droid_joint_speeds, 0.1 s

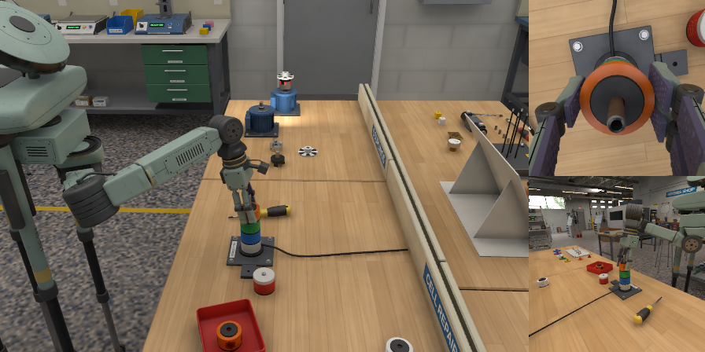R joints 67 107 -73 108 -79 92 54, 717 -80 143, 23 -4 -97, -16 -99 0, 55. Torso joints 573. Base. Camera 838 -1132 848, -7 87 -49, 100 7 -2

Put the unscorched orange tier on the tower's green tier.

[0.00, 0.00, 0.00, 0.01, 0.00, -0.01, 0.01, 0.33, -0.001, 0.000, 0.000, 0.00]
